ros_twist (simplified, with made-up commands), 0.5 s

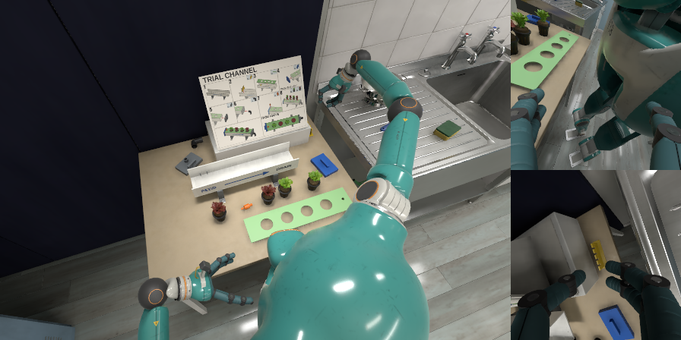R 430 -698 178, 35 13 -93, -70 -62 -36, 25, tips 0 -22 145, 12 20 147, -12 20 147. L 219 96 138, -48 -75 -45, -88 38 29, 126, tips 0 75 145, 12 -74 147, -12 -74 147. Base. Camera 46 187 933, 40 -43 -81, -75 -66 -2

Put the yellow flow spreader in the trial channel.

right_twist: {linear: {x: 0.010, y: 0.041, z: -0.175}, angular: {x: 0.02, y: -0.42, z: 0.33}}
right_gripper: {position: 0.026}
right_thumb: {thumb_x: 0.000, thumb_y: 0.000, thumb_z: 0.000}
right_index: {index_x: 0.000, index_y: 0.000, index_z: 0.000}
right_middle: {middle_x: 0.000, middle_y: 0.000, middle_z: 0.000}
left_twist: {linear: {x: 0.000, y: 0.000, z: 0.000}, angular: {x: 0.00, y: 0.00, z: 0.00}}
left_gripper: {position: 0.126}
left_thumb: {thumb_x: 0.000, thumb_y: 0.000, thumb_z: 0.000}
left_index: {index_x: 0.000, index_y: 0.000, index_z: 0.000}
left_middle: {middle_x: 0.000, middle_y: 0.000, middle_z: 0.000}
cmd_vel: {linear: {x: 0.000, y: 0.000}, angular: {z: 0.000}}
